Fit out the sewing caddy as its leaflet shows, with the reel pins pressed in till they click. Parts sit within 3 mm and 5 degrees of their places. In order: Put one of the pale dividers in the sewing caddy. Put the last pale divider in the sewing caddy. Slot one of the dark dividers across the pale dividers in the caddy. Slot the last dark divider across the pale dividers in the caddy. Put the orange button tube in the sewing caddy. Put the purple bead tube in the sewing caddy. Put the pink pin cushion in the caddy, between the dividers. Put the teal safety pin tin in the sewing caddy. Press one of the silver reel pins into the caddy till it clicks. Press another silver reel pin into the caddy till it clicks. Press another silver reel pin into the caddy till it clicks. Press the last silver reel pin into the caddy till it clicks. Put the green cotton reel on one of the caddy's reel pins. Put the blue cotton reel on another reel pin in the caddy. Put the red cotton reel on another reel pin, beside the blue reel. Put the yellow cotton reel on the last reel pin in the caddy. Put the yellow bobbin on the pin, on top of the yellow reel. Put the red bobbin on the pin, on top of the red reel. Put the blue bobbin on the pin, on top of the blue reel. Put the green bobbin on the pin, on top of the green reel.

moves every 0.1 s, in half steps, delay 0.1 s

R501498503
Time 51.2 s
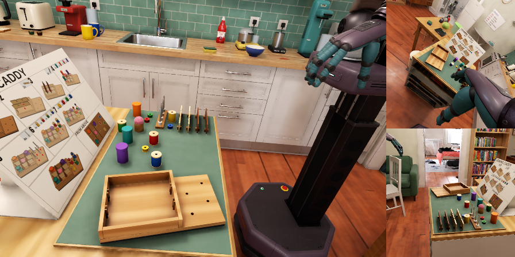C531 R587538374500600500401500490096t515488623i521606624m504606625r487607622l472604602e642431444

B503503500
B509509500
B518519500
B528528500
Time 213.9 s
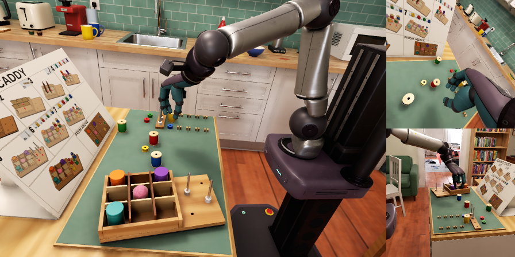C531 R490580402500600500433500574022t515529625i524566625m506566625r490540566l479539559e585504424

R465526638500476500500
R465528638502476501500
R465526633501476503500
R468526624501478503500e491506538
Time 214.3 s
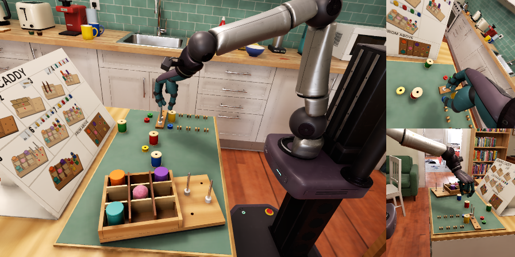C531 R484585424501600500423500564022t515529625i524566625m506566625r490540566l479539559e589503427

R473520606499482502500
R481516583500486500500
R489508551
R496504525
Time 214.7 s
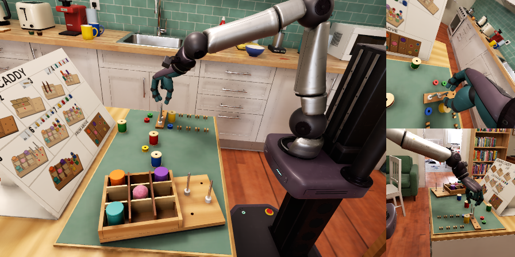C531 R480588440500600500417501556022t515529625i524566625m506566625r490540566l479539559e587504433

R500500509501498503500
hold
hold
R502498501500500500500
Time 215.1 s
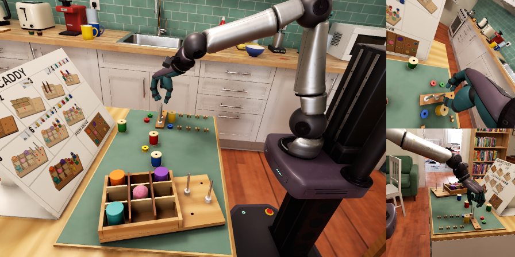C531 R479589442500600500416500555022t515529625i524566625m506566625r490540566l479539559e586505434

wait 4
R503498499
R504500497
hold
hold
hold
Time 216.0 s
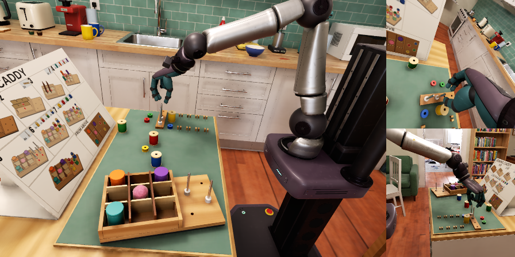C531 R479589442500600500416500555022t515529625i524566625m506566625r490540566l479539559e586505434

R502518501
R500540500
R503562499501500503500
R501570498
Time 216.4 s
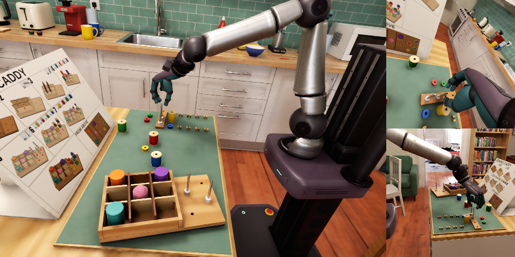C531 R479592442500600500416500555022t515529625i524566625m506566625r490540566l479539559e585505434

R503566499503500504500
R503560499
R503550499
R502538501
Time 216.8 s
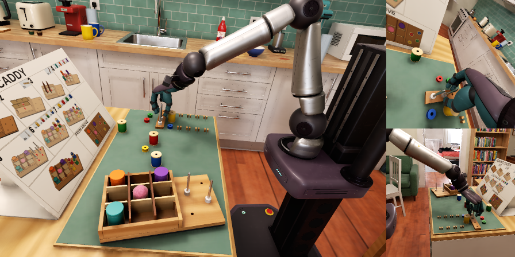C531 R479603442498600501416498555022t515529625i524566625m506566625r490540566l479539559e581506435

R502524501
hold
R503502499
hold
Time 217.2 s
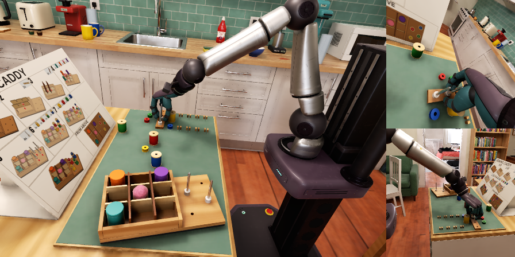C531 R479607442498600501416498555022t515529625i524566625m506566625r490540566l479539559e578507435

hold
R502498501
hold
hold
R501498503
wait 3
Rt500506500i500495500m500495500
hold
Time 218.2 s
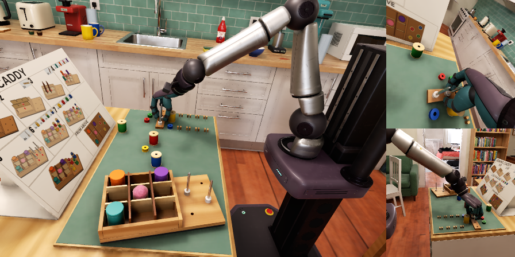C531 R479607442498600501416498555022t515529625i524566625m506566625r490540566l479539559e578507435

Rt500506500i500495500m500495500
Rt500500499i499495500m500495500
Rt500500499i500495500m500495500
Ri500495500m500495500
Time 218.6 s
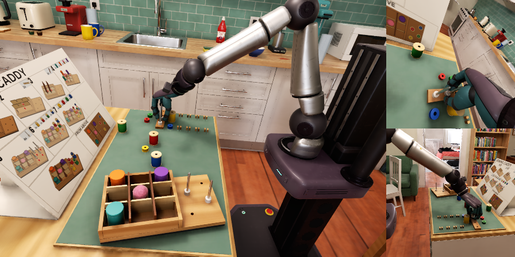C531 R479607442498600501416498555013t515531625i524560625m506560625r490540566l479539559e578507435

Ri500495500m500495500
Ri499500500m500495500
Rt500504499i499498499m500499499
Rt501509498i499496498m499498498r500501498l500501499
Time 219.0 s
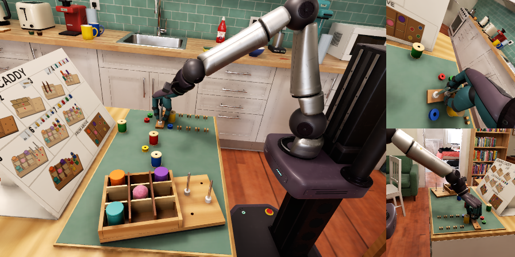C531 R479607442498600501416498555010t515531624i524556626m507555626r490540566l479539559e578507435

R503498499r500500497l501500497
R502486501m500497498
R502474501i499495498m500496498r500500497l501500497e513496505
R502462501t500508498r500500497
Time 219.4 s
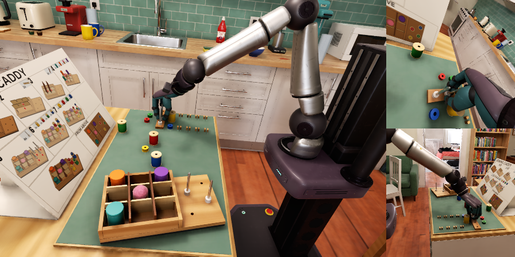C531 R479607442498600501416498555007t515533624i524556625m506555625r490540564l479539557e578507435

R502460501r500500497l500500498
R502470501m500497499r500500497l500500498
Rl500500498
Rt501509498i499495499r500501497l500501498
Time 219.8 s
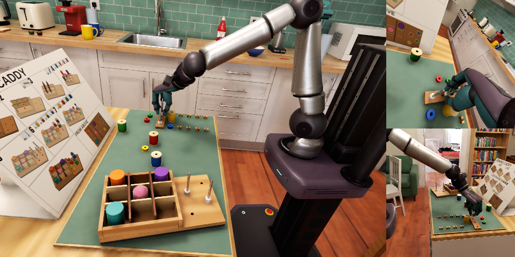C531 R479601442498600501416498555007t515533624i524556625m506555625r491540560l479539554e581506435

R503496499l500501498
Ri498494498m500496498
Rt501509497r499501499l500501499
R502498501
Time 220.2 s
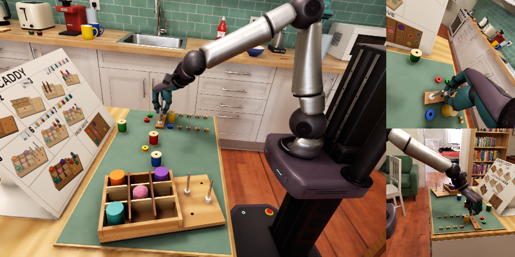C531 R479601442498600501416498555007t515533624i524556626m506555625r491540557l479540552e582506435

R502494501t501510497r499501499l500501499
R502476501500494500500r500501499l500501499
R503452499499488502500r500502499
R507424490499482502500i499493498
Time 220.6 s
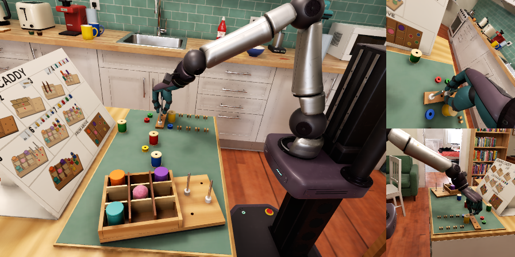C531 R479600442498600501416498554007t515533624i524556626m507555625r490541556l478541551e582506435

R514412474500476500500t501511497m499495498
R528422438500472500500
R544446405500468500500
R554476382500466500500
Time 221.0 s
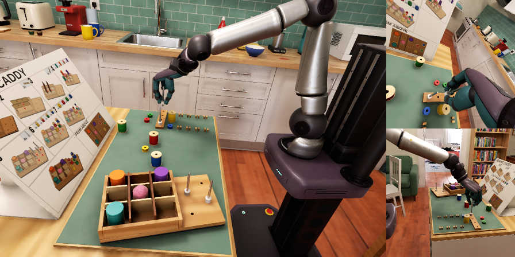C531 R481587438498600501410497544006t515533624i524555626m506554625r490543556l478542551e590503432

R560498371500464500500
R560512371500464500500
R560520371500464500500
R560524371498466499500
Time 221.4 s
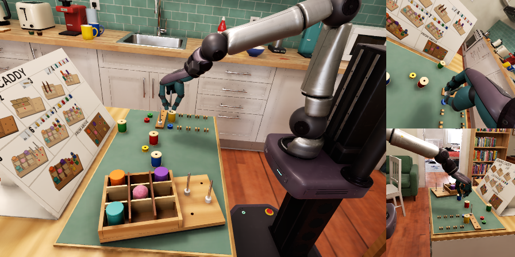C531 R489585418497600501403497525006t515533624i524555626m506554625r490543556l478542551e600501423

R559524368498466499500
R558524370498466499500
R558524370500464500500
R560524371500464500500
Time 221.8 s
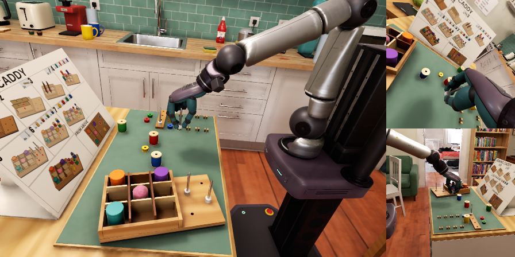C531 R499589397497600500400497506006t515533624i524555626m506554625r490543556l478542551e606501418

R559524373500466500500
R556524378498468499500
R551522387498470499500
R543524403498472499500
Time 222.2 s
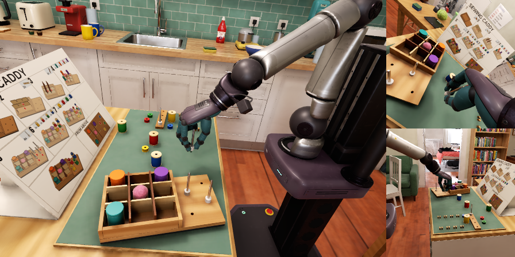C531 R508593376497600500401497487006t515533624i524555626m506554625r490543556l478542551e606501417

R535526421498476499500i498493497m500497499e449504527
R525532445498482499500e445506527
R518534466500488500500e449506523
R509524482
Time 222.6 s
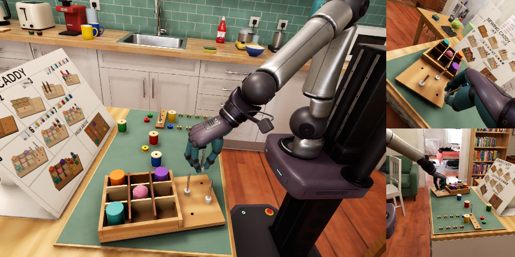C531 R514597361498600500404498473006t515533624i524555626m506555625r490543556l478542551e599501421

R506514492499496502500
hold
R501500503
hold
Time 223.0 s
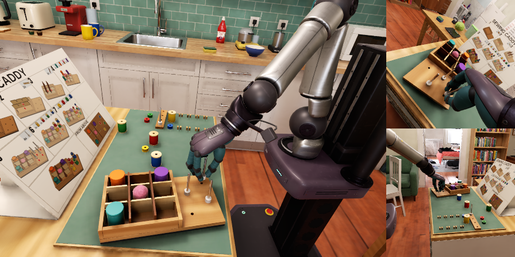C531 R516601359497600499405497470006t514533624i524555626m506555625r490543556l478542551e595502423

hold
hold
R501504503
R501510503
R501514503501500498500
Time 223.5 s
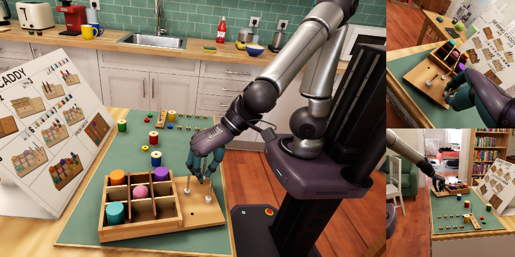C531 R515601359497600499405497470006t514533624i524555626m506555625r490543556l478542551e595502423

R501516503
R501514503
R501512503
R501510503
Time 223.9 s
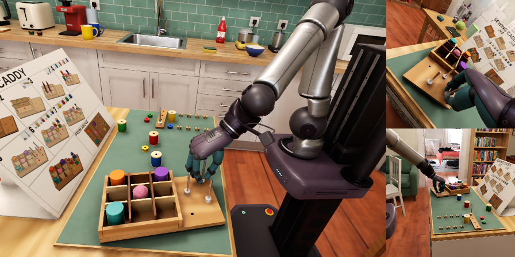C531 R515603359498600500405498470006t514533624i524555625m506555625r490543556l478542551e592502423

hold
hold
hold
hold
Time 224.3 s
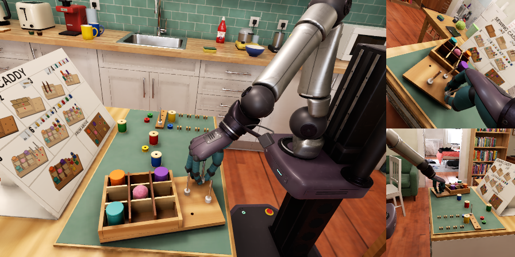C531 R515604359498600500405498470006t514533624i524555625m506554625r490543556l478542551e591502423

R503508504t502516495i498491497m500494497
R503512504t503520493i498489496m500492496
R503518504t503521492i497488495m500491496
R501522503
R501522503
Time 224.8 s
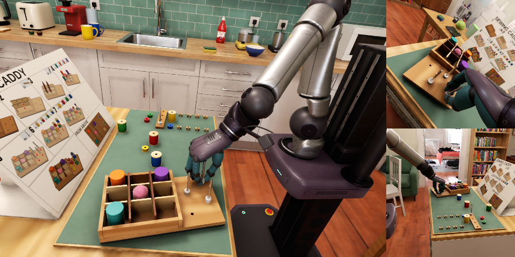C531 R515605359498600500405498470005t514534624i524555625m506554625r490543556l478542551e591502423

Ri498489496m499490495
R503510504
R503504504
R503502504
